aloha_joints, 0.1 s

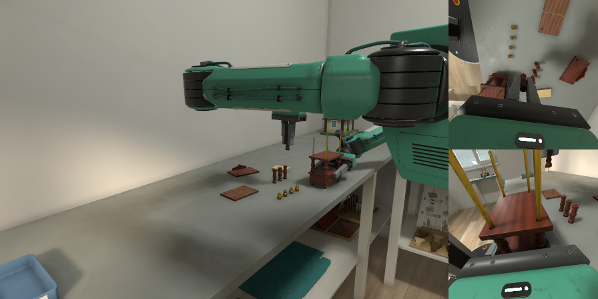R joints 72 51 -107 105 -13 38 -113, 467 -73 44, -17 95 -26, 98 17 1, 72. L joints 91 27 -88 107 91 -92 0, 527 55 164, 1 0 -100, 98 17 1, 13. Torso joints 554. Base. Camera -189 743 371, 83 -50 -23, -52 -85 -3
[1.581, 0.472, -1.531, 1.860, 1.581, -1.614, -0.008, 0.12, 1.260, 0.893, -1.864, 1.841, -0.219, 0.662, -1.974, 0.65, 0.554, 0.000, 0.000, 0.000]

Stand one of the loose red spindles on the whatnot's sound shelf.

[1.637, 0.413, -1.493, 1.892, 1.656, -1.654, 0.089, 0.00, 1.250, 0.892, -1.861, 1.836, -0.213, 0.667, -1.979, 0.56, 0.553, 0.000, 0.000, 0.000]
